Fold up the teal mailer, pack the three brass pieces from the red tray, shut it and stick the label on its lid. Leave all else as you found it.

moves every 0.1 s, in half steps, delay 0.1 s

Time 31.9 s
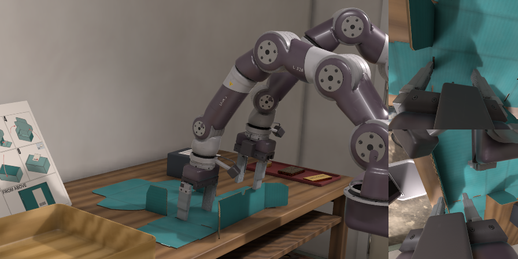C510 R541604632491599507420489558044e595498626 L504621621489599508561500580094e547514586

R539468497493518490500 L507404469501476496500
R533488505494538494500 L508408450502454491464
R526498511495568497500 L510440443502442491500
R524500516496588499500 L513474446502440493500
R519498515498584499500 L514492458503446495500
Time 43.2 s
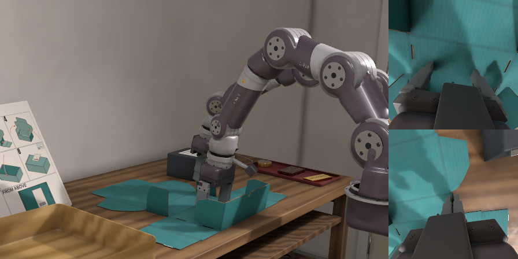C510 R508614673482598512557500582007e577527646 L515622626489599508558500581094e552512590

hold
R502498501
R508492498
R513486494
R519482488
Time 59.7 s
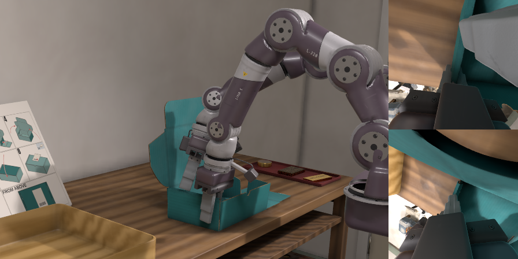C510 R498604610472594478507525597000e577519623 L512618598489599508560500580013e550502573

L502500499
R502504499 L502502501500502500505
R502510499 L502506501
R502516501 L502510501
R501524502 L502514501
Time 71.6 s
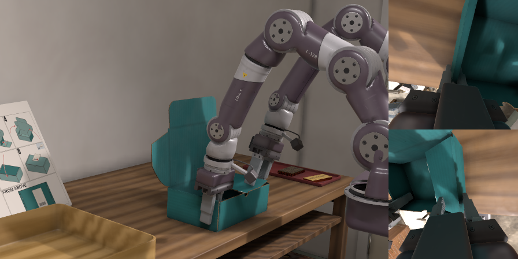C510 R545608641473596488555526579045e599496637 L512618597489599508560501580013e550502574

R504538505519504486494
R506536506517504487500
R504538505515504489497
R504530505511502495500
R503526503505500496490
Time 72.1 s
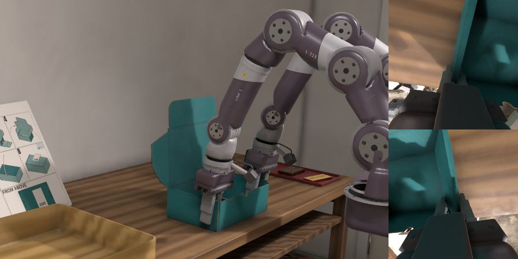C510 R545617642486599506560503580031e590502633 L512618597489599507560500580013e550502574

R506520505503500497490
R502516501502500499490
R503508503500500500490
R503502503500500500491
R503500503500500500492
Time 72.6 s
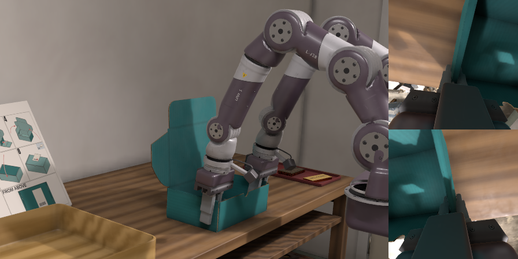C510 R546620644488599509560500580017e589504633 L512618597489599507560501580013e549502574

R503498503500500500493
R502498501500500500493
R502498501500500500493
hold
hold
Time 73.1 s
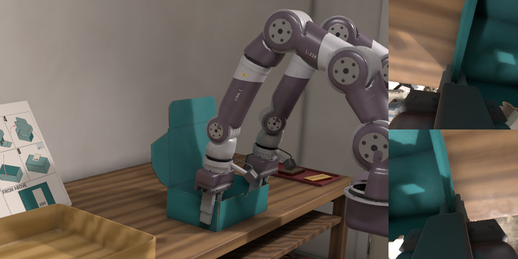C510 R546620644488599509560500580013e589503633 L512618597489599507560501580013e550502574

hold
hold
hold
hold
hold
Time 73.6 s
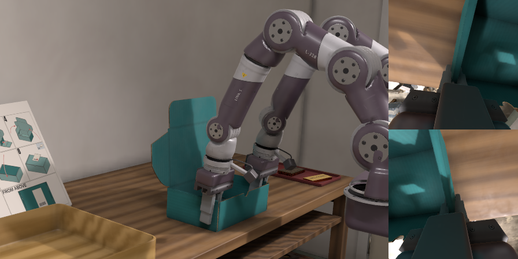C510 R547620644488599509560500580013e589503633 L512618598489599507560500580013e550502574

hold
R501504498500500500505 L502500501501500502513
R501510498 L502496501
R502516499 L502470499
R502520499 L500442500502500499500
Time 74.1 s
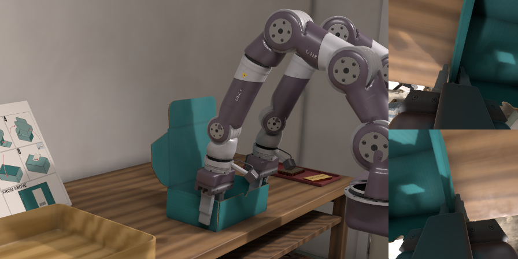C510 R546620644488599509560500580013e589504633 L512618598489599507560501580026e550502574

L500428500
L499424504500500500496
L500436515499504498500
L500452534503510495495
L496468576508524493500
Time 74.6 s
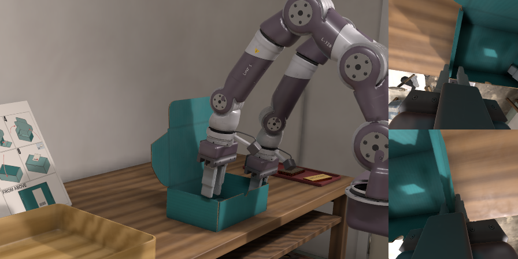C510 R546620644488599509560500580013e589504633 L513600599489599508561500579022e558492569

L495478616514538490495
L506486630519544488500
L522492627521546487497
L541498621524542489500
L552502616524538491497
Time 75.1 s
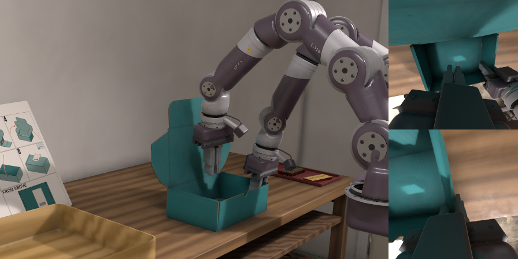C510 R546620644488599510560500580013e589504633 L515594627503598522583485554008e555498579

L552506595519526494500
L550510575511512497500
L542514556
L529518541
L518524524
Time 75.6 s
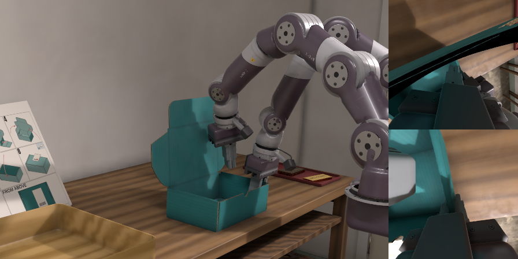C510 R546620644488599510560500580013e589504633 L528596651514594532591475533000e557504590

L508528512
L502526506
L501522502
R501520498 L500518500
R501522498 L500524500
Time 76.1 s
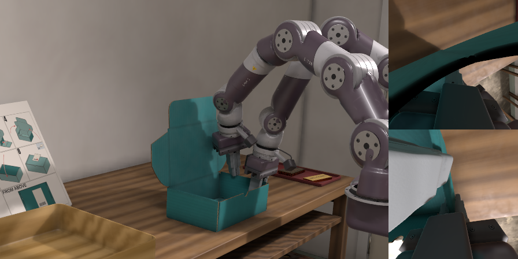C510 R546620644488599510560499580013e589504633 L531602655514593533591475533001e557508593

R502524499 L500530500
R501526498 L501532502
L502532501
R501516498500500500510
R501504498
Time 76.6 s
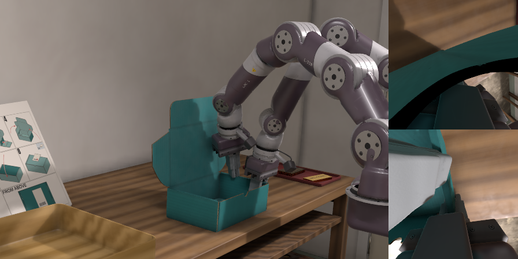C510 R546621644488599509560500580014e588505633 L531603655514593533591474533001e557509593

R498484501500500500500 L500528500498500501497
R501482502
L502530501
R499500502500500500495
hold
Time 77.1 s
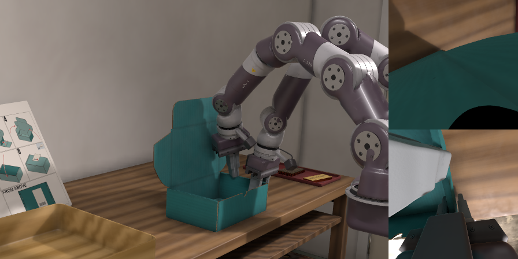C510 R547620644488599509560500580024e589504633 L531603655514593533591474533000e557509593

R499500502500500500497
hold
hold
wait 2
R497502503
R497504505
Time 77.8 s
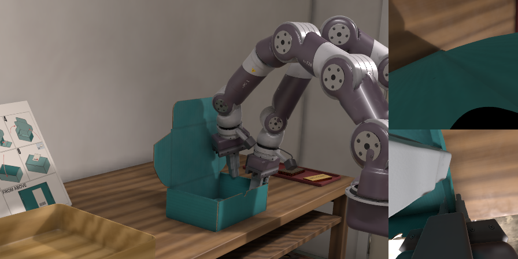C510 R547620644488599510560500580016e589504633 L531603655515593533591474533000e557509593

R497502505
hold
hold
R499500502500500500512 L501504498
R499496502 L497482490499498502510
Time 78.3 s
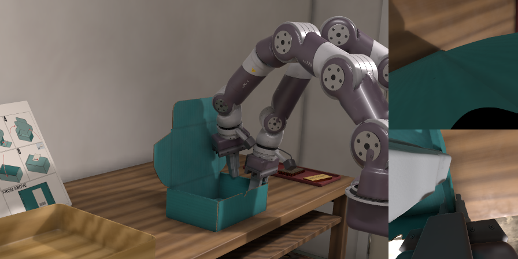C510 R546620644488599510560500580019e589504633 L531603655515593533591474533000e557509593

R502480499 L487468472495490506508
R505464496500500500500 L477464446490478507510
R505462496 L463474405481456512500
R501468498 L450482377474438516512
R500482500 L451488381474438516500
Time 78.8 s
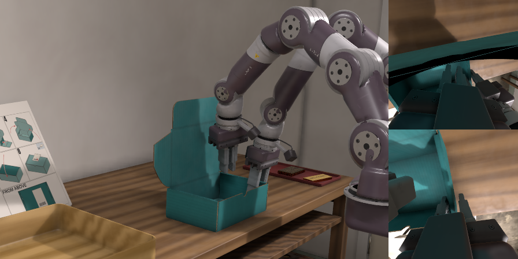C510 R546613645488599509560500580028e592500632 L524597640501597525581485557020e559500586

L460492403477450513500
L477494444484472509500
R502500499 L494498481493490504500
hold
hold
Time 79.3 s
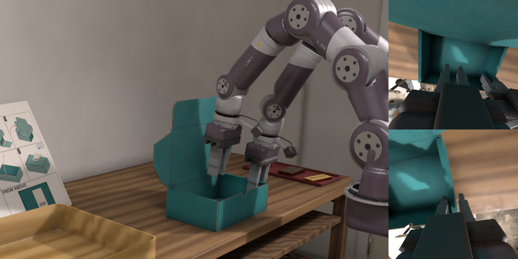C510 R546612645488599509560500580028e593499632 L516595623487599511560499580020e562494579

hold
hold
hold
R503498497 L501500498
hold
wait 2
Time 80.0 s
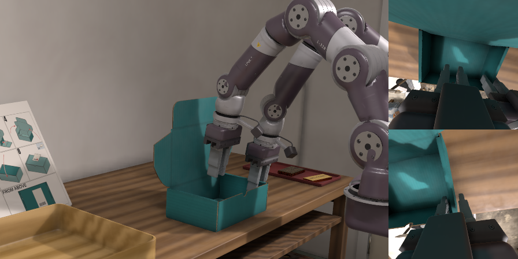C510 R546612644488599509560500580028e594498632 L516595623487599510560500580020e562495579

R502496499 L500496500e497496503
R502488499 L500486500e497488503
R502476499e498476501 L502474499e497474503
R504462499e498464501 L504462499e497462503
R502450499e500454500 L504452499e497454503
R502444499e502450501 L502444499e500452500
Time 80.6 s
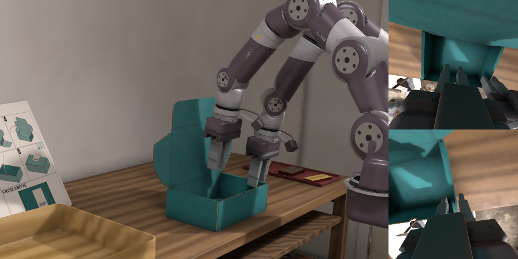C510 R546606644488599509560500580028e594493632 L516590623487599510560500580020e561489579

R502442499e504448501 L502442499e501452498
R502450499e501454502 L502450499e500456500
R502454499e498458501 L502454499e498458501
R502456499e500458500 L502454499e498458501
R502458499e498460501 L502458499e497460503
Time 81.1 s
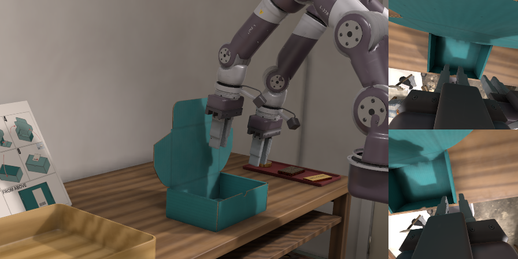C510 R547592644488599509560500580028e594479632 L516576623487599510560500580020e562475579

R502458499e498460501 L502458499e497460503
R502458499e498460501 L502458499e499460502
R500456500e498460501 L502458499e498460501
R502462499e494464502 L502462499e497462503
R502474499e490472503 L502474499e494470506
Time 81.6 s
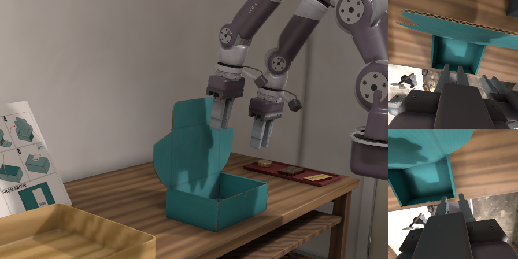C510 R546580644488599509560500580028e594467632 L516564623487599510560500580020e562463579

hold
hold
hold
hold
L503496497
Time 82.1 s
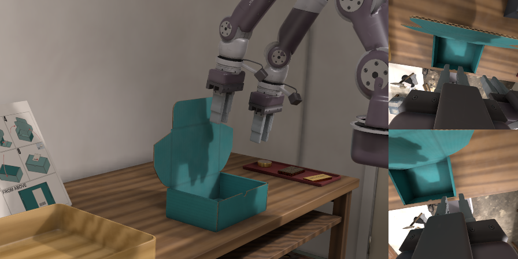C510 R546577644488599509560500580028e593464632 L516561623487599510560500580020e561459580

hold
B500492500
B501480501
R506498505 L506496506 B501473501
B501477501
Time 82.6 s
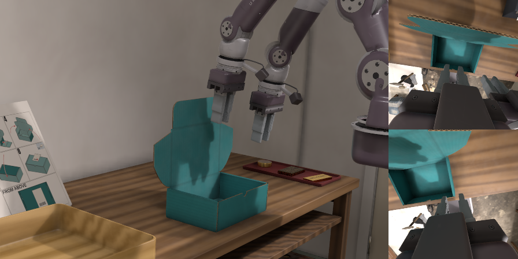C510 R548577646488599510560499580028e595464635 L517561625488599511560499580020e563459583

hold
hold
hold
hold
hold
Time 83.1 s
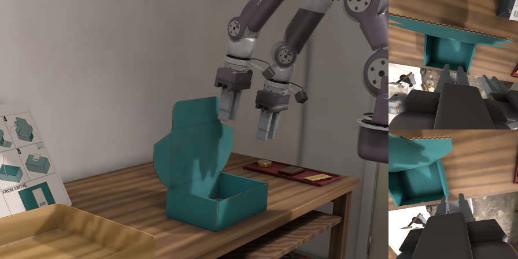C510 R551577652488599509560500580028e598464640 L521561630487599510560500580020e566459587

hold
hold
hold
hold
R510518526503500503521 L484498469
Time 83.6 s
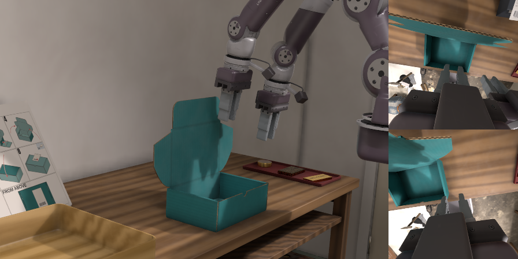C510 R552577653488599509560500580028e598463640 L521561631487599510560500580020e566459588

R520538559506500506540 L469496440
R523546577507500508500 L458494423
R524544585507500510500 L451494413
R524540593507502510500 L448494403
R522532600507502508500 L446492397
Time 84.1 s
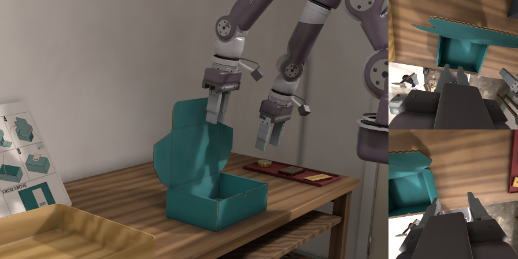C510 R556587668482598513560500580068e597469650 L512560615487599510560499580020e563458579

R518526609506500506500 L444494398
R517524612506500506500 L446494404498500501500
R513516584 L465496433
R506506548503500503500 L483496465
R504502532 L489496478
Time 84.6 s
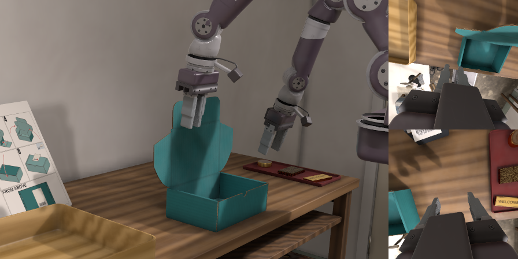C510 R560595694477596517560500580068e599477668 L498559590488599510560499580020e556458567

R504500528502500501500 L492498481
R504500526 L492498481
R502502527502502501500 L492498481500500500500
R504504528 L492498481
R504504526501500502500 L492496481
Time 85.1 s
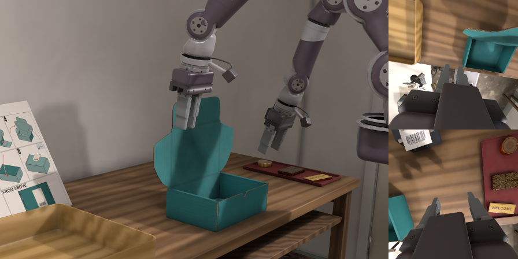C510 R561596702475595519561500580068e599478673 L495559585488599510560500580020e555459565

R506504525 L490496482
R507506538501500502500 L490498480
R506508555 L488498474
R506508567501500502500e515526535 L487496471e488504487
R507510573501500502500 L486498473
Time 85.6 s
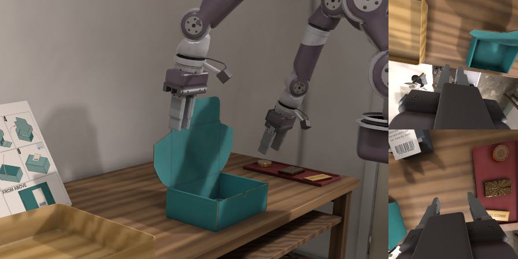C510 R562599712474594521561499579068e601482679 L492558579488599510561500580020e552458563

R514510600501500502500 L492498481
R521514632503500503500
R530530639504500501500
R522530615505502503500
R512526595
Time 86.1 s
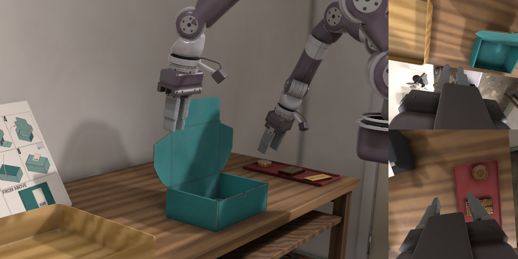C510 R565604736471593522560500580068e607494692 L489558575488599510560500580020e551460561

R510526587503500503500
R510522574504500505500
R510518560
R506510534
R501502510502500501500
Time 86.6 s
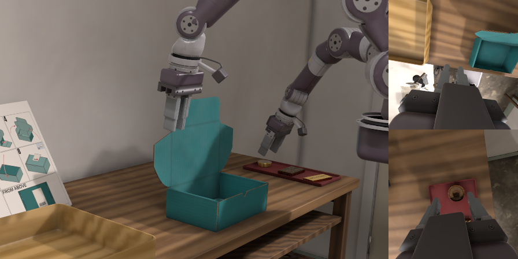C510 R568611759468592524561501579068e613512700 L489558575487599510560500580020e552460561

hold
hold
hold
hold
R498512499500492500500
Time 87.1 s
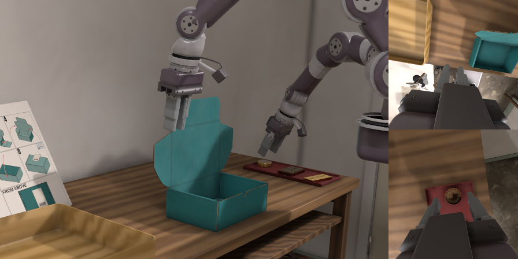C510 R568611761468591525561500579068e614514701 L489558575487599510560500580020e552460561

R493526498502486499500
R496532499502488501500
R499532498501492502500
R501526498
R501516498
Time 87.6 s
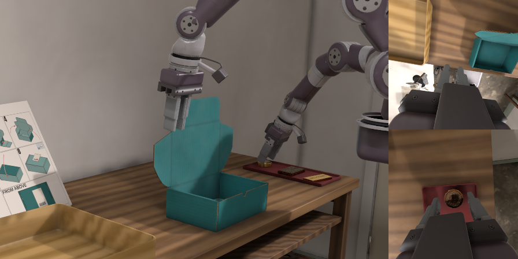C510 R567618761466591522554500584068e614522701 L489558575487599510560500580020e552460561

R500510500
R501506498500500500460
R501500498500500500460
R502498499500500500460
R502498499500500500490
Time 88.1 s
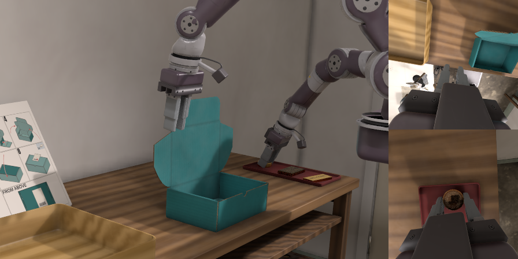C510 R567622761465591522553500585048e614526701 L489558575487599510560500580020e552460561

R501494498500500500490
R501476498502500499490
R501458496
R501454481497504503500
R502458464495510504500
